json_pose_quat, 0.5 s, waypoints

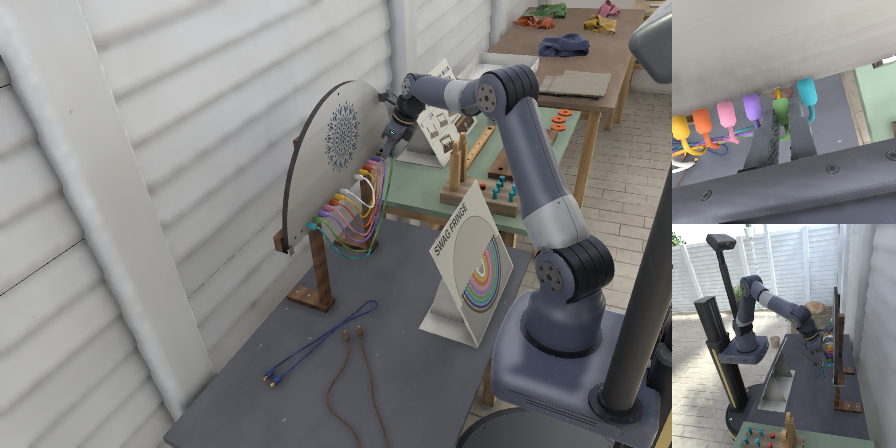R 606 -327 341, 44 0 -90, -1 -100 0, 13. Base. Camera 28 868 1040, 45 -69 -57, -87 -48 -10
{"arm": {"position": [0.606, -0.327, 0.341], "rotation": [0.001, -0.975, 0.003, -0.224], "gripper": 0.013}, "base": [0.000, 0.000, 0.000]}

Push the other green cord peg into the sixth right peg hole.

{"arm": {"position": [0.614, -0.327, 0.342], "gripper": 0.000}}
